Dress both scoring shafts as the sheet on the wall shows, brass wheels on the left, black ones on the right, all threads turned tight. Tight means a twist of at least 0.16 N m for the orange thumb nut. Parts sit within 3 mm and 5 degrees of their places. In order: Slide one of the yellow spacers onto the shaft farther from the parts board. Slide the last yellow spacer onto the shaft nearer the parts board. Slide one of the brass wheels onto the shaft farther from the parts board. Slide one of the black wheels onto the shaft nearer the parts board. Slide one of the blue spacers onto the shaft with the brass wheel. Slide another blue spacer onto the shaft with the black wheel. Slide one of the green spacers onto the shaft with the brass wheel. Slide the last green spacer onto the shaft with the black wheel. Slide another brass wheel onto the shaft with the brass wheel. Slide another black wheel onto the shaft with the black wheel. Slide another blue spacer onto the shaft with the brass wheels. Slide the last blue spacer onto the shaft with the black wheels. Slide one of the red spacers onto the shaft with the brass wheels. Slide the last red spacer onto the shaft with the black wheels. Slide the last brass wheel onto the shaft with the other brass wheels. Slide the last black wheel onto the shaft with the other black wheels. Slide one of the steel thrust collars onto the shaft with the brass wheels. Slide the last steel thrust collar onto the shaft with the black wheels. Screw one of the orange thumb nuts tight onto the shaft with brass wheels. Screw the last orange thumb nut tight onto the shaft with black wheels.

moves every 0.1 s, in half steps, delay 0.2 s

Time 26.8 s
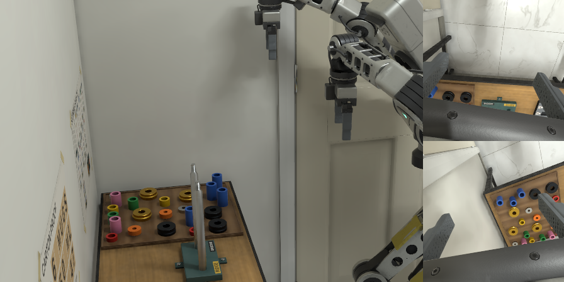C522 R535620729500600500499500400110e599598723 L574653654500600500499500400110e602611589

hold
L500500490
L500500473
L500500453
L499500438
L499500431
L500500430
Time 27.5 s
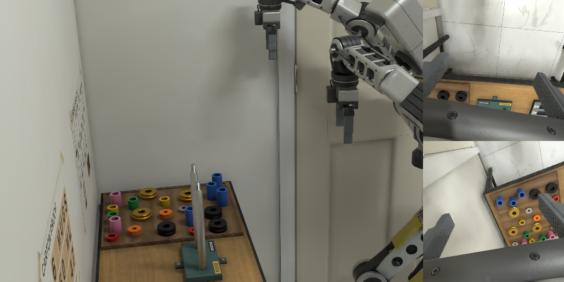C522 R535620729500600500499500400110e599598723 L574653647500600500499500400110e605614585

L500500440
L501500457e523516480
L500500477
hold
L499500498
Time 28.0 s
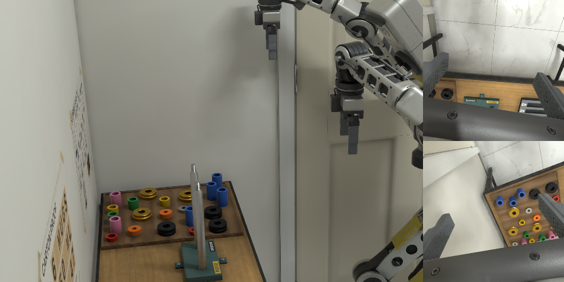C522 R535620729500600500499500400110e599598723 L574653631500600500499500400110e612622575

hold
hold
B500500503
B500500511
B500500522
B500500532
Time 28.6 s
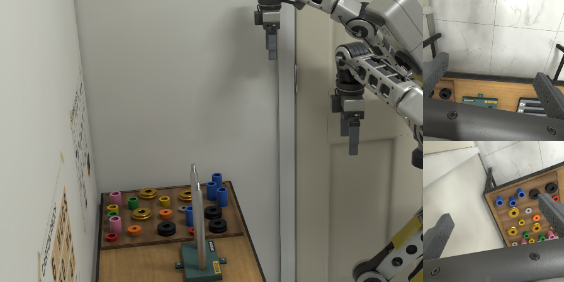C522 R534620728500600500500500400110e599598723 L574653630500600500500500400110e613622575

R500500497 L502500499 B500500542
B500500551
B500500559
B500500566
R499500498 L502500499 B500500572
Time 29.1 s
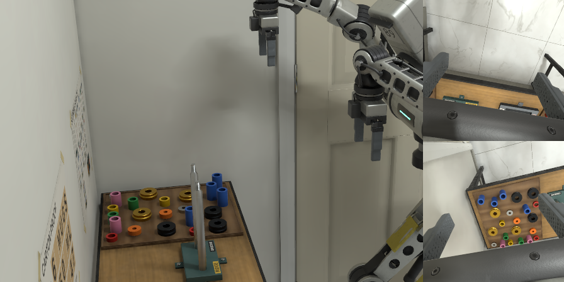C522 R530620710500600500515500401110e595598716 L585653619500600500515500401110e629622571

B500500576
B500500578
B500500579
B500500578
B500500576
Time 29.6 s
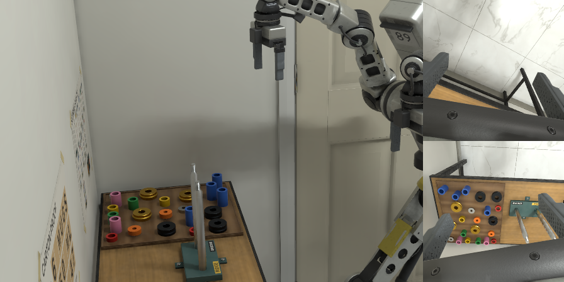C522 R530620675500600500542500409110e590598700 L608653604500600500542500409110e663623569

B500500573
B500500568
B500500561
B500500553
B500500545
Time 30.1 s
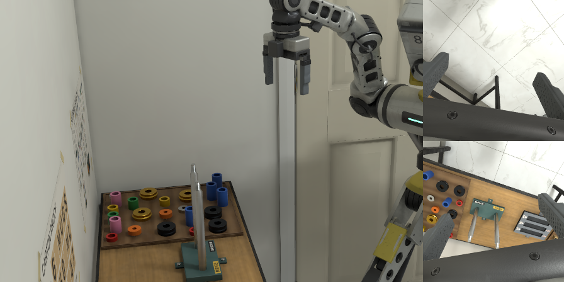C522 R539620642500600500565500424110e590598682 L633653595500600500565500424110e697623577

R500500503 B500500535
L497500500 B500500525
B500500514
R498500501 B501500505
L498500501 B507500500
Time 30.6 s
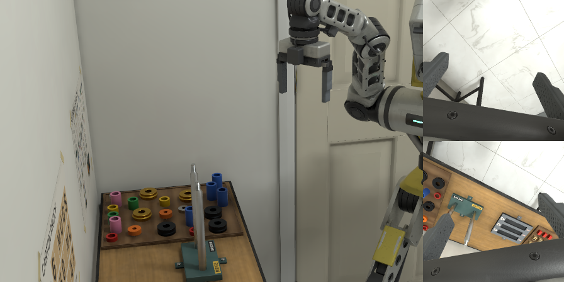C522 R547620628500600500575500434110e593598673 L647653594500600500575500434110e714622586

B517500499
B528500500
B537500500
B545500500
B553500500
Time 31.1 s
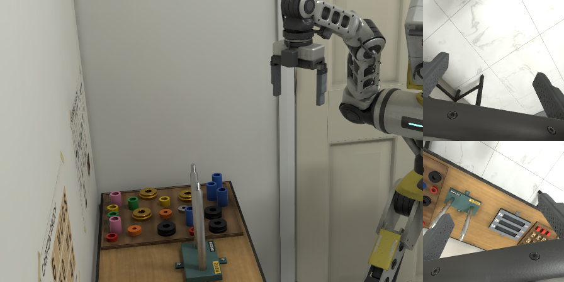C522 R541620621500600500575500434110e589598668 L641653587500600500575500434110e710622581

B559500500
B563500500
B566500500
B567500500
B567500500
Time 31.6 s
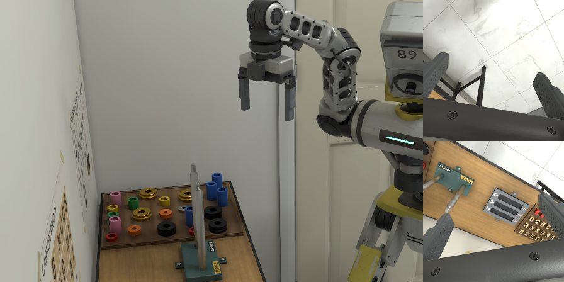C522 R521620598500600500575500434110e569598646 L621653564500600500575500434110e691622559

B566500500
B564500500
B559500500
B553500500
R501498502 B546500500
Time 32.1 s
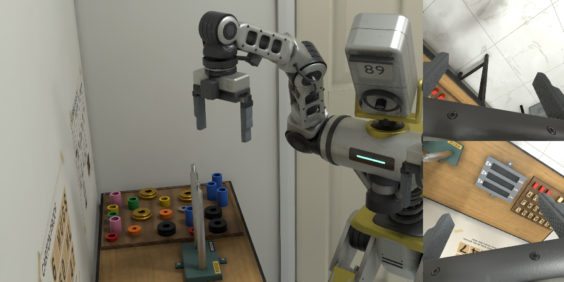C522 R497620570500600500575500434110e545598618 L597653537500600500575500434110e667622532

B538500500
B529500500
B519500500
B509500499
B502500496
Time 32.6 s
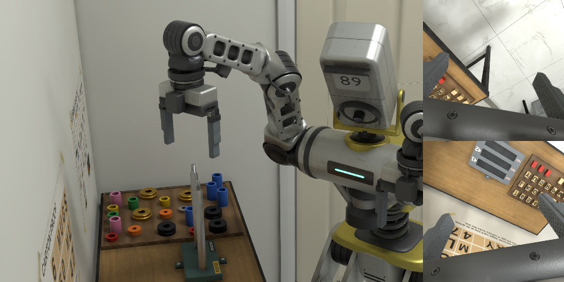C522 R483620554500600500575500434110e529598600 L583653520500600500575500434110e651622514

B499500488
B499500477
B500500466
R498500501 L497500500 B501500456
B501500447
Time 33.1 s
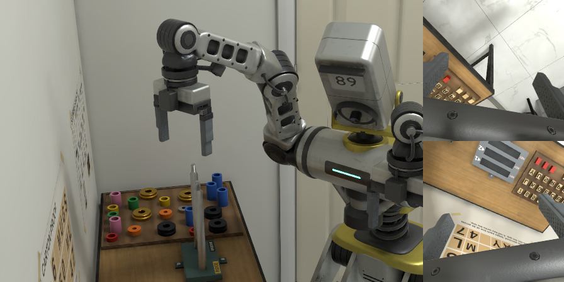C522 R479620559500600500572500431110e528598601 L577653520500600500572500431110e646622510

R498500501 B500500439
R500500503 B500500433
R500500503 B500500428
B500500424
B500500422
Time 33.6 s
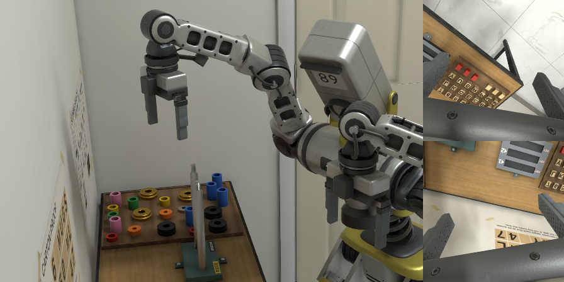C522 R469620584500600500555500416110e525598614 L556653525500600500555500416110e622622500

B500500421
B500500423
B500500426
B500500430
B500500436
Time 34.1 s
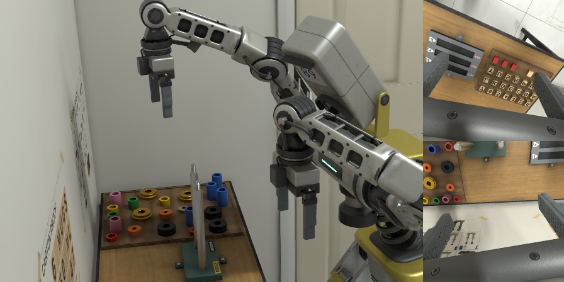C522 R464620620500600500528500404110e527598632 L530653538500600500528500404110e586622495

B500500443
B500500452
B500500461
R500500497 B500500471
B500500482
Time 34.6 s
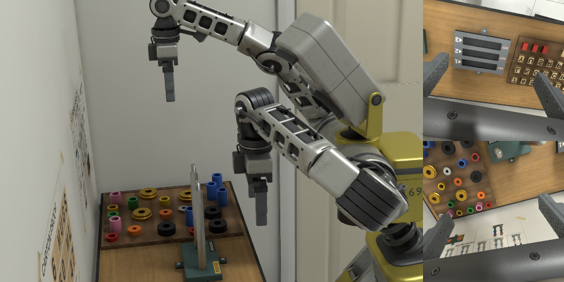C522 R468620647500600500506500400110e532598645 L514653552500600500507500400110e558622498

L502500499 B500500493
R499500498
hold
hold
hold
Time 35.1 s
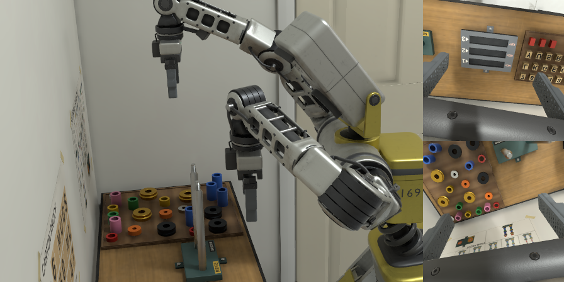C522 R469620651500600500502500400110e533598648 L511653555500600500502500400110e551622500

hold
R500500503500502500500
R498502507500504500500
R497504512500506500500
R496504518500510500500
R495504524503512500500
R492506529503514500500
